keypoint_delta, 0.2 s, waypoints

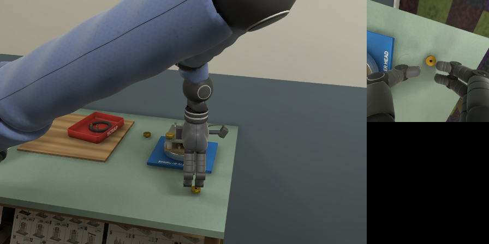R 46 577 858, -1 100 -1, 1 -1 -100, 29, tips 0 -26 159, 15 25 160, -15 25 160. Base. Camera 620, 2 43 90, 100 -4 0

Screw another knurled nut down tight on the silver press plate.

R501508495502500505502500496t500499500i500500500m500500500 B500500500
